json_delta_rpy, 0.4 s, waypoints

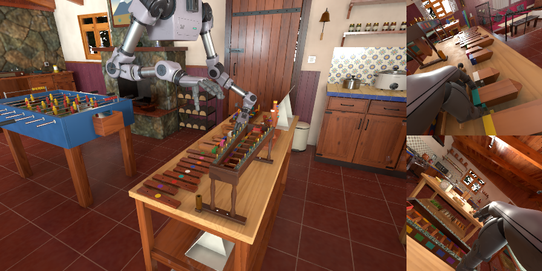R 330 -279 370, 50 -3 -87, 87 9 49, 96, tips 15 -12 123, 26 105 124, 5 106 125, -16 106 122, -40 102 103. L 251 331 23, -26 0 -97, -14 99 4, 17, tips 15 -25 125, 23 -70 125, 5 -43 73, -11 -40 65, -27 -38 59. Base. Camera 697 -1045 574, -42 82 -38, 89 46 -1

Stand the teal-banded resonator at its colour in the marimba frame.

{"right": {"thumb": {"thumb_x": -0.1, "thumb_y": 0.0, "thumb_z": 0.0}, "ring": {"ring_x": 0.0, "ring_y": -0.1, "ring_z": 0.0}}, "left": {"position": {"x": 0.5, "y": 0.8, "z": 31.0}, "grip": 0.02, "thumb": {"thumb_x": 0.4, "thumb_y": -4.8, "thumb_z": -0.7}, "index": {"index_x": -1.0, "index_y": 4.9, "index_z": -1.0}, "middle": {"middle_x": 0.0, "middle_y": 0.0, "middle_z": -3.0}, "ring": {"ring_x": 0.0, "ring_y": -1.0, "ring_z": -2.7}, "little": {"little_x": 0.0, "little_y": 0.0, "little_z": -2.1}}, "base": {"forward": 0.0, "left": -0.1, "turn_left": 0.0}}
